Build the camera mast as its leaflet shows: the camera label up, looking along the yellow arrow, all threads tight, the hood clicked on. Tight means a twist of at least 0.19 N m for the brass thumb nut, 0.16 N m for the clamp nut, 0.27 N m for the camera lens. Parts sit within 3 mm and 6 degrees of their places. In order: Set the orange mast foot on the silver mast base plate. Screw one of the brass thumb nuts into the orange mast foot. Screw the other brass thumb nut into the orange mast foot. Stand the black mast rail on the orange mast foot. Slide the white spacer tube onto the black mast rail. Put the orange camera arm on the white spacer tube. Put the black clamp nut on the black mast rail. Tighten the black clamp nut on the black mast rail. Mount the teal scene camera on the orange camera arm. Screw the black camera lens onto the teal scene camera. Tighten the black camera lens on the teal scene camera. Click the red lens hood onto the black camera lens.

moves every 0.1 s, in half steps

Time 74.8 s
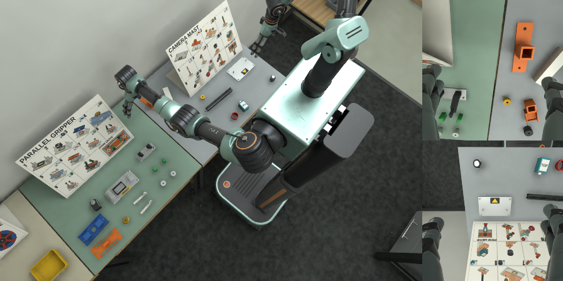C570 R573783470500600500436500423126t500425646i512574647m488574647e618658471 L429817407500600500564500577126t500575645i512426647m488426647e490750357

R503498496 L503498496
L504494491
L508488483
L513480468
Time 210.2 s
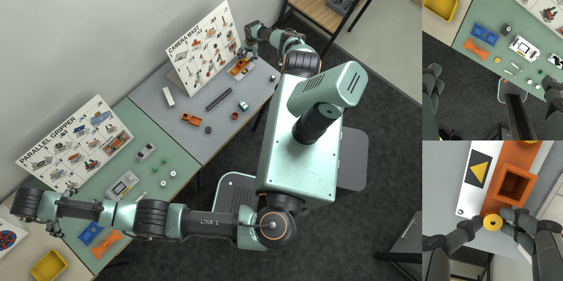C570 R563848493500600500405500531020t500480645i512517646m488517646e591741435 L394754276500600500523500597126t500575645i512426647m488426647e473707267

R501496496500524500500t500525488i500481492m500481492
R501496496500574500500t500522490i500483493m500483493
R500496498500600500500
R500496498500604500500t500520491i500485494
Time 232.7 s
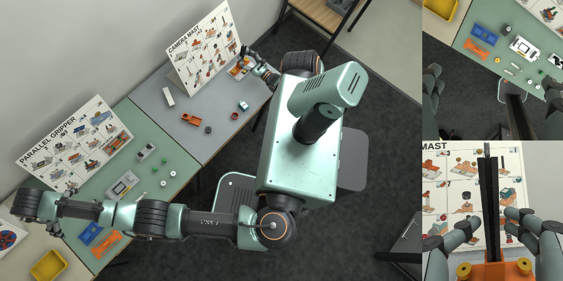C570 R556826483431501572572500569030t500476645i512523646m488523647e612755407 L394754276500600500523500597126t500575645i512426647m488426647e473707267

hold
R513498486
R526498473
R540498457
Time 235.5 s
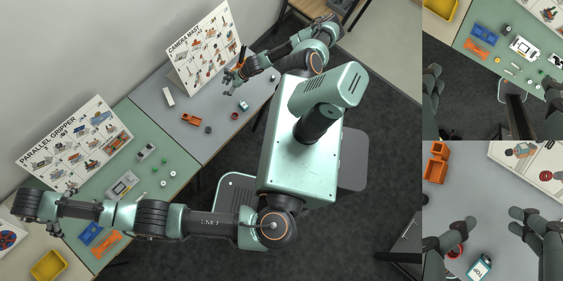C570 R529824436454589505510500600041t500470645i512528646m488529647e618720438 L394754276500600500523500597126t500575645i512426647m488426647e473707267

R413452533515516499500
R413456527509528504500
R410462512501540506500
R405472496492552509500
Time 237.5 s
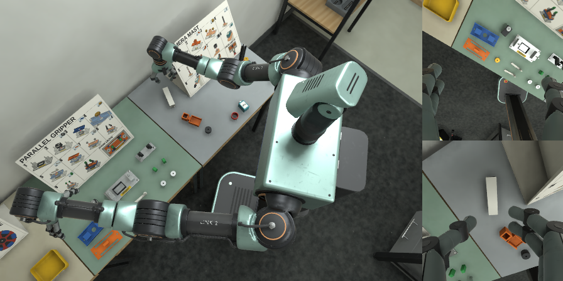C570 R459810436500600500592500540041t500470645i512528646m488529647e533748407 L394754275500600500523500597126t500575645i512426647m488426647e473708267

hold
hold
R502496500
hold
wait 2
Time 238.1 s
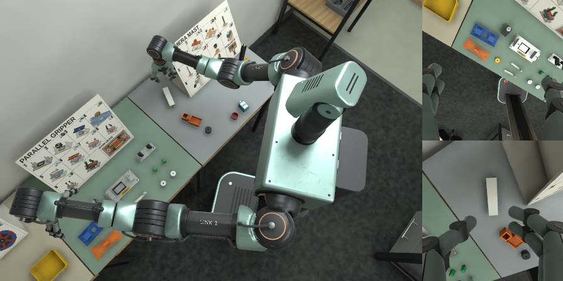C570 R458810437500600500592500540041t500470645i512528646m488529647e533748407 L394754275500600500523500597126t500575645i512426647m488426647e473708267

R502500498 L504502499
R502510498e494510499 L504512499e498504502
R502526498e494526499 L506526499e498522502
R502540498e494536499 L506540499e498534502
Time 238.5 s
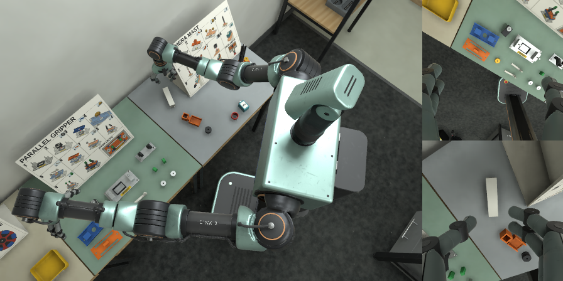C570 R459813437500600500592500540041t500470645i512528646m488529647e533751407 L394757275500600500523500597126t500575645i512426647m488426647e473711267

R502548498e494538499 L504548499e500536502
R502548498e494538499 L504548499e498536502
R504542499e494538499 L504540499e498534502
R504538499e494538499 L507538497e498534502
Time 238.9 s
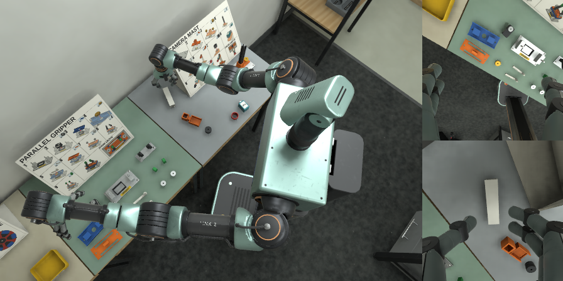C570 R458824437500600500592500540041t500470645i512528646m488529647e533761407 L394768276500600500523500597126t500575645i512426647m488426647e473721267

R504536499e494536499 L507538497e498532502
R502536498e494534499 L506538499e498530502
R502538500e494534499 L504536499e498530502
R502530500e494536501 L504530499e498528502
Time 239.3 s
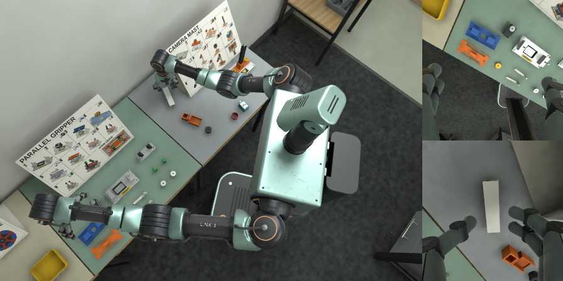C570 R459833437500600500592500540041t500470645i512528646m488529647e533770407 L394777275500600500523500597126t500575645i512426647m488426647e473730267

R502516498e496528501 L504516499e498518502
hold
hold
hold
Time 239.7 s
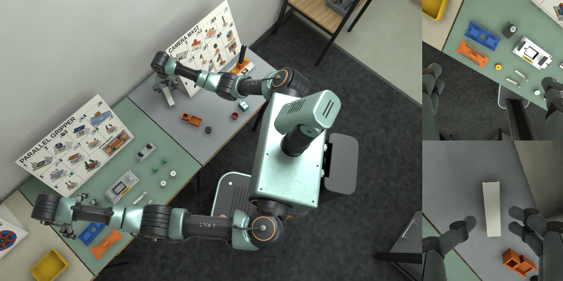C570 R458835437500600500592500540041t500470645i512528646m488529647e533774407 L394779276500600500523500597126t500575645i512426647m488426647e473733267

L507500497
hold
R500502498
R502510498
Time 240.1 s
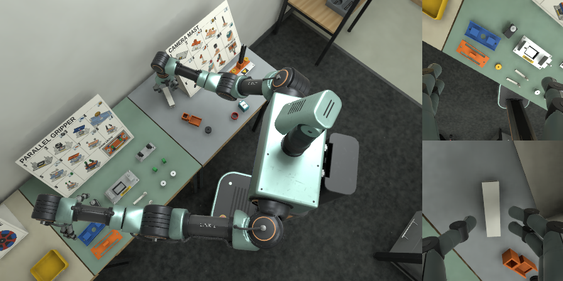C570 R459835437500600500592500540041t500470645i512528646m488529647e533774407 L394779275500600500523500597126t500575645i512426647m488426647e473733267

R502514498
R503516496
R503510496
hold
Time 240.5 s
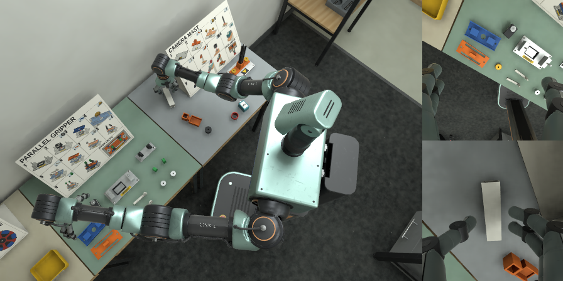C570 R458839436500600500592500540041t500470645i512528646m488529647e532774406 L394779275500600500523500597126t500575645i512426647m488426647e473733267

R502500498
hold
hold
R504506499
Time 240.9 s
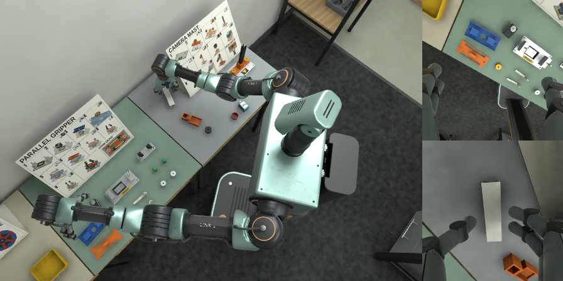C570 R458839436500600500592500540041t500470645i512528646m488529647e532774406 L394779275500600500523500597126t500575645i512426647m488426647e473733267

R504518499
R502530498
R500538498502498502500
R502536498
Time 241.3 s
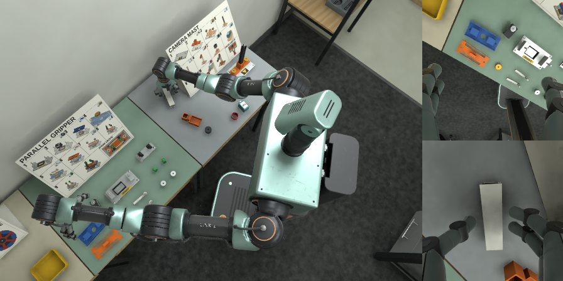C570 R458846436500600500592500540041t500470645i512528646m488529647e531773405 L394779275500600500523500597126t500575645i512426647m488426647e473733267

R504528499500500500500
R502520498
R502510498
hold
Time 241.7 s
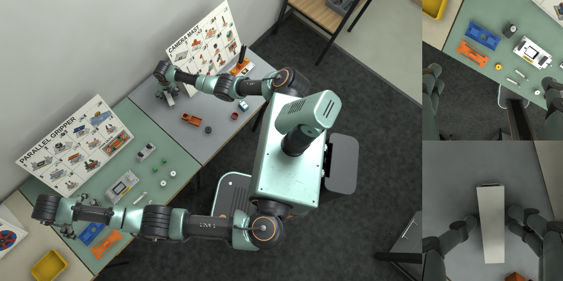C570 R459851436500600500592500540041t500470645i512528646m488529647e530772405 L394779275500600500523500597126t500575645i512426647m488426647e473733267

hold
Rt500503500i500496500m500495500
Rt500504500
Ri500496500m500495500
Rt500504500i500496500m500495500
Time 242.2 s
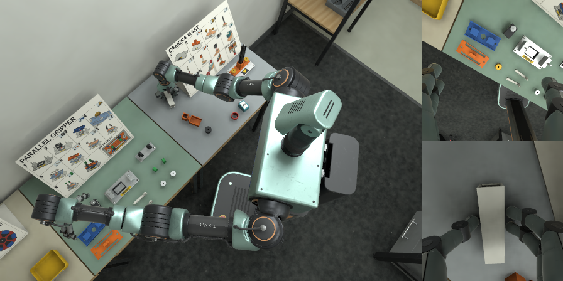C570 R459851436500600500592500540034t500473645i512525646m488524647e530773405 L394779275500600500523500597126t500575645i512426647m488426647e473733267

Rt500504500i500496500m500495500
Rt500504500i500496500m500495500
Rt500504501i500496501m500495500
Rt500504501i500496501m500499500
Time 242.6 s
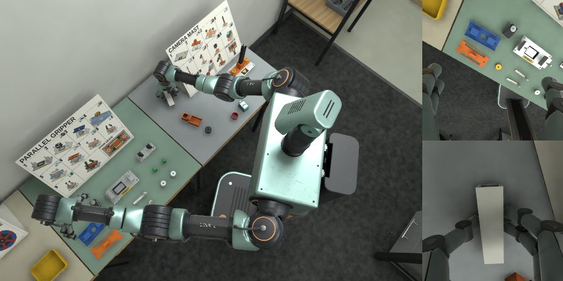C570 R459851436500600500592500540026t500477646i512521647m488520647e530773405 L394779275500600500523500597126t500575645i512426647m488426647e473733267

Rt500499500i500495500
Rt500506498i500495498m500494498
Rt500517493i500487495m500485495
Rt500528487i500481491m500478491
Rt500530485i500479490m500477490
Ri500478491
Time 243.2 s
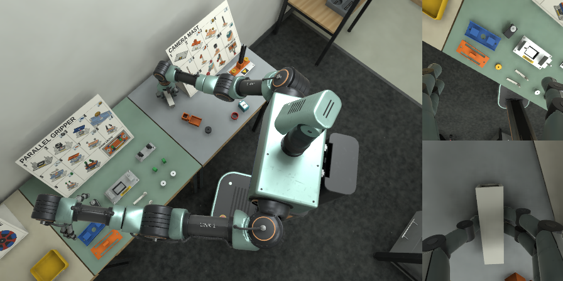C570 R459851436500600500592500540022t500479645i512518646m488518646e530773405 L394779275500600500523500597126t500575645i512426647m488426647e473733267

hold
Rt500528486
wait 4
R503496496
hold
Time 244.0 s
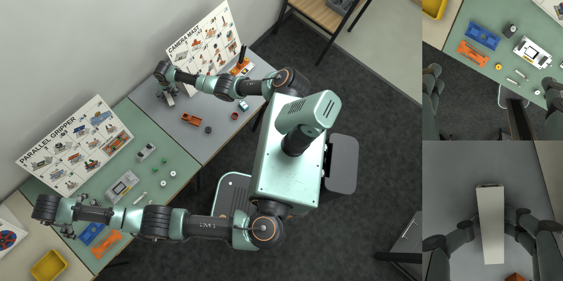C570 R459851436500600500592500540022t500480645i512518646m488518646e530773405 L394779275500600500523500597126t500575645i512426647m488426647e473733267

hold
hold
R504482499
R502462498
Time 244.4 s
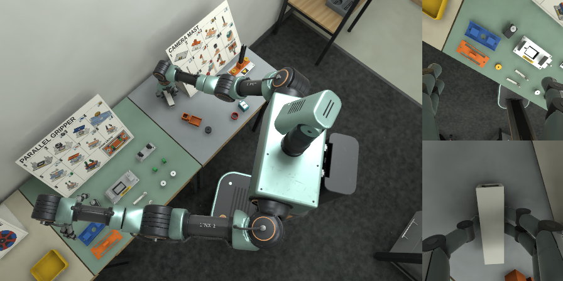C570 R459848436500600500592500540022t500480645i512518646m488518646e531773405 L394780275500600500523500597126t500575645i512426647m488426647e473733267

R495442503501498506500
R483426511503494513500
R465426521505488524500
R447430530507482534500
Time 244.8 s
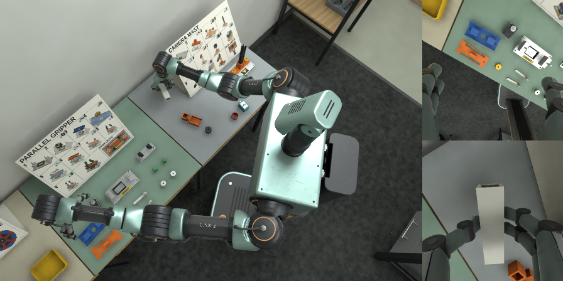C570 R452834439486599503588512547022t500480645i512518646m488518646e534775407 L394779275500600500523500597126t500575645i512426647m488426647e473733267

R442430535512476541500
R442426533514470548500
R449422528519466553500
R457418522525462556500
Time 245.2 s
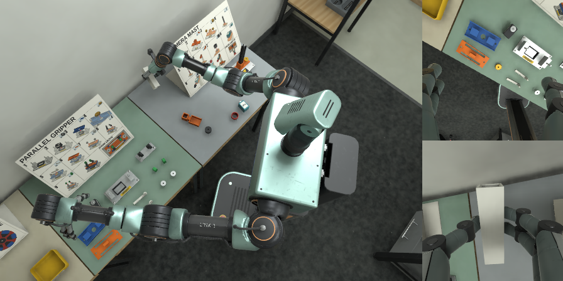C570 R438817446449586506565533568022t500480645i512518646m488518646e540776413 L394779275500600500523500597126t500575645i512426647m488426647e473733267

R467414513528458559500
R479414504532458560500
R498420489536460561500
R517424479540464562500
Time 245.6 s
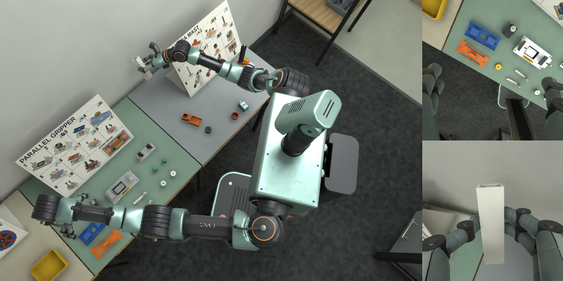C570 R434798446416554503524533591022t500480645i512518646m488518646e556779419 L394780275500600500523500597126t500575645i512426647m488426647e473733267

R538436473539472557500
R558446469539480557500
R579464474534492552500
R594482483525504544500
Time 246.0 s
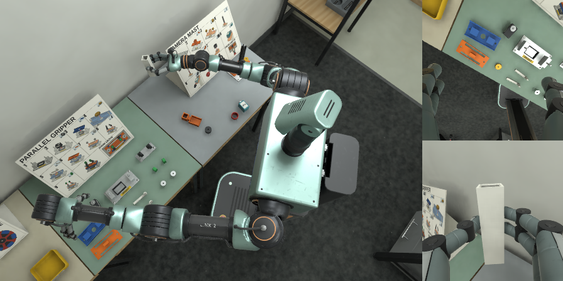C570 R447787441401515503504512599022t500480645i512518646m488518646e580779424 L394779275500600500523500597126t500575645i512426647m488426647e473733267

R584496491516510530500
R564504495508510518500
R554506497504510511500
R551508499504510509500
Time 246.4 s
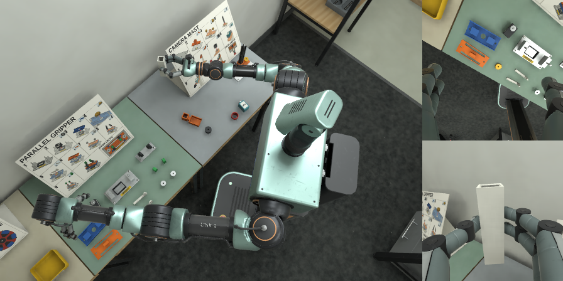C570 R461789441401501511511506599022t500480645i512518646m488518646e596776424 L394779275500600500523500597126t500575645i512426647m488426647e473733267

R565518501507514506500
R582530507507518504500
R573530511508518500500
R551524509507514497500
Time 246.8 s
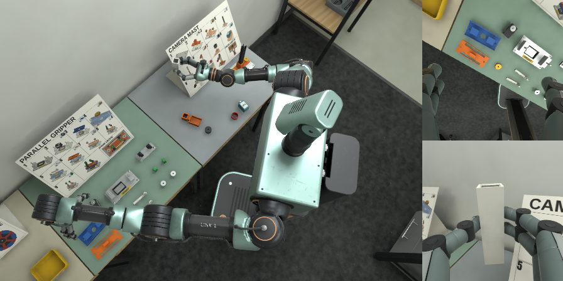C570 R477795444403500523523501597022t500480645i512518646m488518646e608771424 L394779275500600500523500597126t500575645i512426647m488426647e473733267

R525514505504508499500
hold
hold
hold
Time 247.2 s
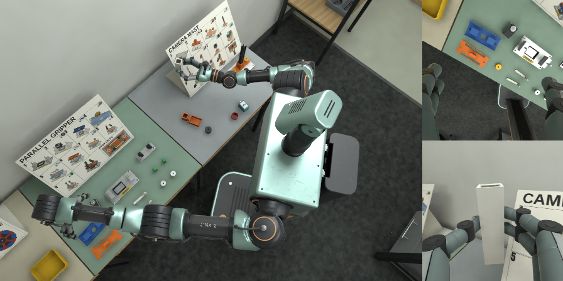C570 R478796444403500525525500597022t500480645i512518646m488518646e610771423 L394780275500600500523500597126t500575645i512426647m488426647e473733267

hold
B500501494
B499502482
B498504468
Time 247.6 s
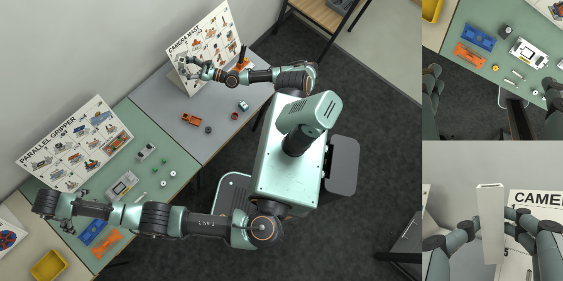C570 R483796447404500529529500596022t500480645i512518646m488518646e613771422 L393780282500600500526500596126t500575645i512426647m488426647e471733269

B498506455
B498507444
B497508436
B497509431
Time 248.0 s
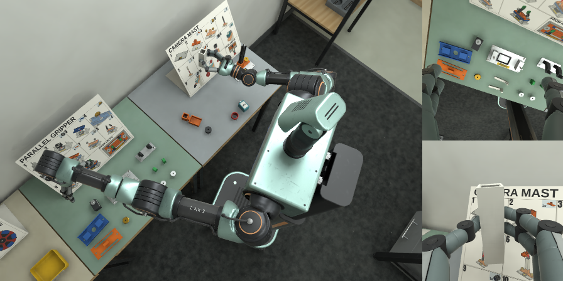C570 R509796459411500546546500589022t500480645i512518646m488518646e631771412 L390780313500600500543500590126t500575645i512426647m488426647e466733284

B497510428
B497509431
B497509435
B498508441
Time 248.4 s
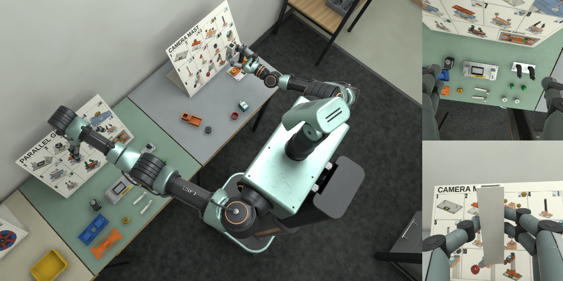C570 R541796467422500563563500578022t500480645i512518646m488518646e651771395 L395779348500600500561500579126t500575645i512426647m488426647e462733305

Rt500527487i500477490m500476490 B498506452
B499504466
B499503479
hold
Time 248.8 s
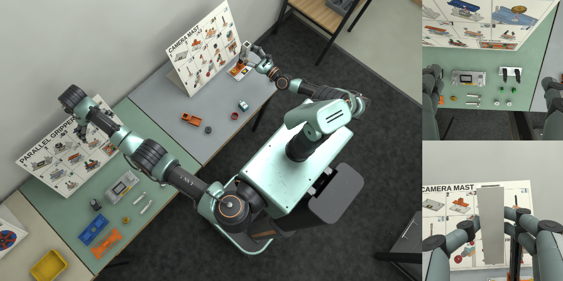C570 R556796468429500570570500571022t500480645i512518646m488518646e659771385 L399779363500600499568500573126t500575645i512426647m488426647e462733317

hold
hold
hold
hold
R503478507
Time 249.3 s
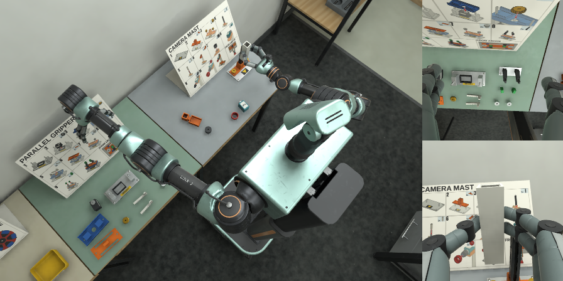C570 R555796468429499570570500571022t500480645i512518646m488518646e659771384 L399779363500600500568500573126t500575645i512426647m488426647e462733317

R503456517
R502440537
R503436554
R503460556
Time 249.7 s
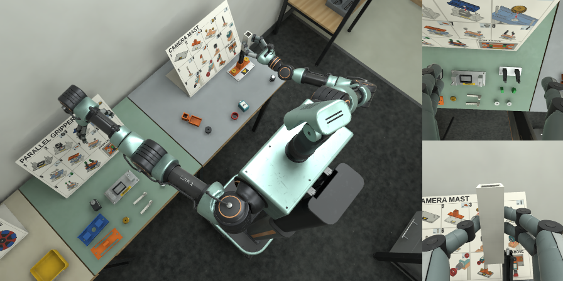C570 R555785476428500570570500572022t500480645i512518646m488518646e662760397 L399779363500600500568500573126t500575645i512426647m488426647e462733317

R503494544500500500500
R503510523
R503512505
R503506496
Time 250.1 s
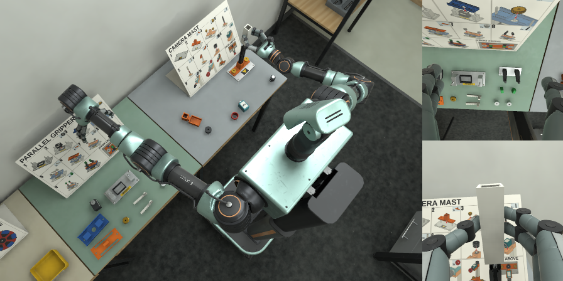C570 R556786483428500570570500572022t500480645i512518646m488518646e660762398 L398779363500600500568500573126t500575645i512426647m488426647e462733317

hold
R501498496
hold
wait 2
R500500498
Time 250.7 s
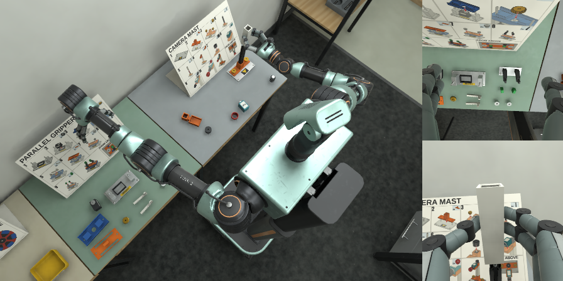C570 R556786483428500570570500572022t500480645i512518646m488518646e660762398 L398779363500600500568500573126t500575645i512426647m488426647e462733317

R500502498
R500506500
R500508500
R500510498
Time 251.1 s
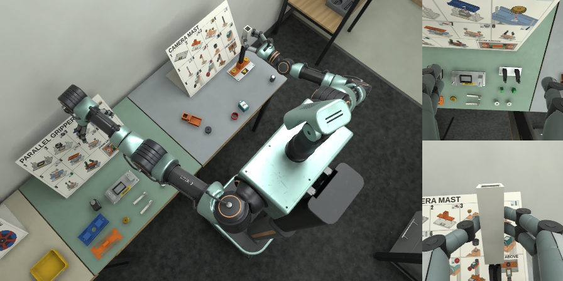C570 R555788483428500570570500572022t500480645i512518646m488518646e658764397 L399779363500600500568500573126t500575645i512426647m488426647e462733317

R500508498
R501508496
R503506496
R502504498
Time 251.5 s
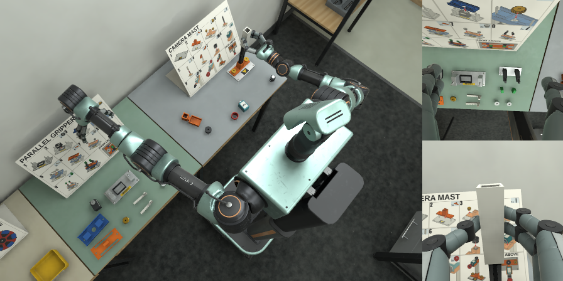C570 R555790483428500570570500572022t500480645i512518646m488518646e657767395 L399779363500600500568500573126t500575645i512426647m488426647e462733317

hold
hold
hold
R501506496
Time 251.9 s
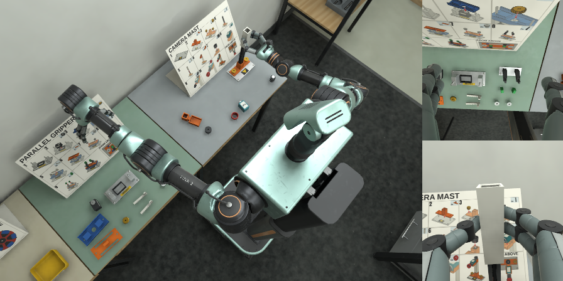C570 R556791483428500570570500572022t500480645i512518646m488518646e657767395 L399779363500600500568500573126t500575645i512426647m488426647e462733317

R501520496
R500534498
R500544498
R500552498
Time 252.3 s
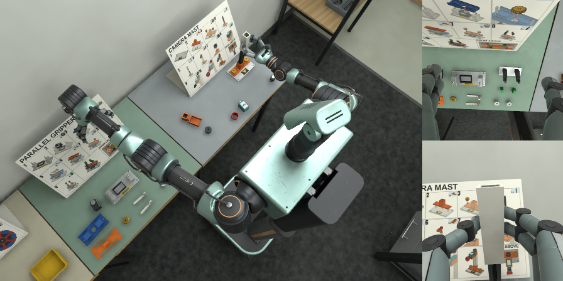C570 R556800483428500570570500572022t500480645i512518646m488518646e653773391 L399779363500600500568500573126t500575645i512426647m488426647e462733317

R500552498
R502554498
R502552498498500500500
R501554496
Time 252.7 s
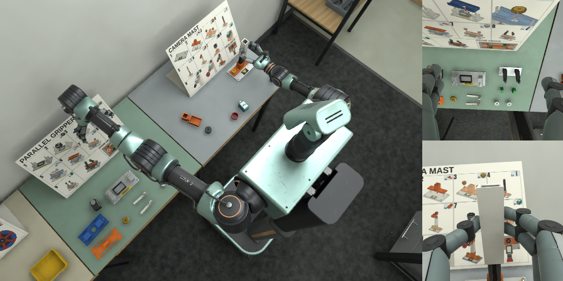C570 R556813483428500570570501572022t500480645i512518646m488518646e646780387 L398779363500600500568500573126t500575645i512426647m488426647e462733317

R501552496
R500548498
R500544498
R500534498
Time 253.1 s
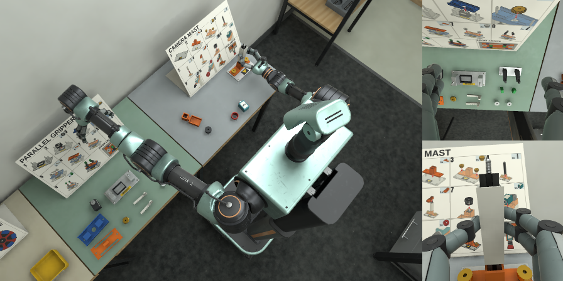C570 R556824483428500570570501572022t500480645i512518646m488518646e638784385 L398779363500600500568500573126t500575645i512426647m488426647e462733317

R500524498
R500514498
R501508496
hold
